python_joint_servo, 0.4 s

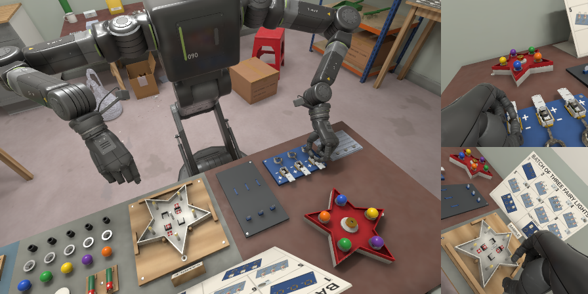R joints 78 88 -77 126 75 -54 23, 397 -328 952, 0 0 -100, 94 34 0, 17, tips 15 24 124, 15 69 125, 7 43 74, -10 40 66, -21 39 60. L joints 61 67 -93 114 8 -32 107, 469 225 803, 20 -42 -89, -98 -13 -16, 0, tips 18 -37 106, 19 -56 108, 6 -43 69, -10 -41 62, -21 -40 55. Torso joints 280. Base. Camera 817 -205 1420, -65 20 -74, 37 93 -8
right.servo_j([1.360, 1.538, -1.344, 2.207, 1.312, -0.942, 0.397])
right.gripper.move(0.017)
right.move_thumb(0.015, 0.024, 0.124)
right.move_index(0.015, 0.069, 0.125)
right.move_middle(0.007, 0.043, 0.074)
right.move_ring(-0.010, 0.040, 0.066)
right.move_little(-0.021, 0.039, 0.060)
left.servo_j([1.069, 1.166, -1.623, 1.993, 0.148, -0.567, 1.866])
left.gripper.move(0.000)
left.move_thumb(0.018, -0.037, 0.106)
left.move_index(0.019, -0.056, 0.108)
left.move_middle(0.006, -0.043, 0.069)
left.move_ring(-0.010, -0.041, 0.062)
left.move_little(-0.021, -0.040, 0.055)
torso.move(0.280)
base.move(0.000, 0.000, 0.000)

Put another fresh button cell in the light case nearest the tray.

right.move_thumb(0.015, 0.025, 0.124)
left.servo_j([1.088, 1.179, -1.625, 2.006, 0.177, -0.567, 1.845])
left.move_thumb(0.018, -0.036, 0.107)
left.move_middle(0.006, -0.043, 0.070)
left.move_little(-0.021, -0.040, 0.056)
